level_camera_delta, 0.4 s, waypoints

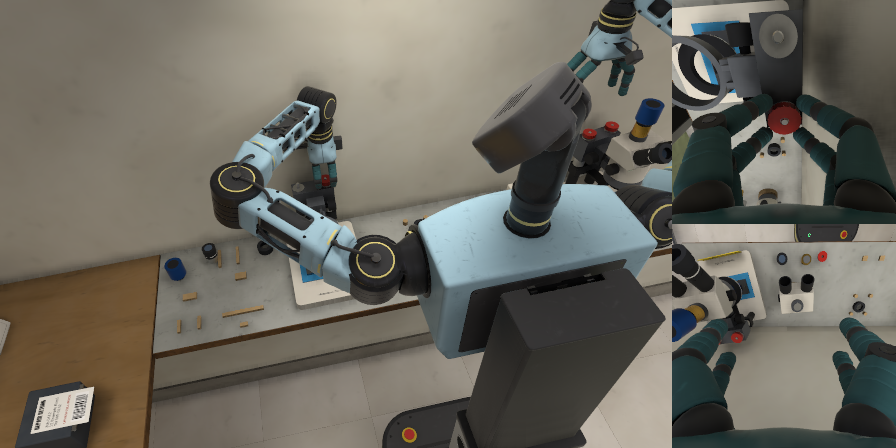R 485 584 883, 0 100 0, -98 0 -19, 101, tips 18 -59 131, 19 59 131, -19 59 131, -19 -59 131. L -89 803 905, -1 100 5, -11 -5 99, 21, tips 18 19 131, 19 -18 131, -19 -19 131, -19 17 131. Base. Camera 1875, -6 73 68, 100 8 0

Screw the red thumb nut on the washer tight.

R500500500t500499500i500500500m500500500r500500501 L500500500501393495499t500500500i500500500m500501500r500500500 B500500500
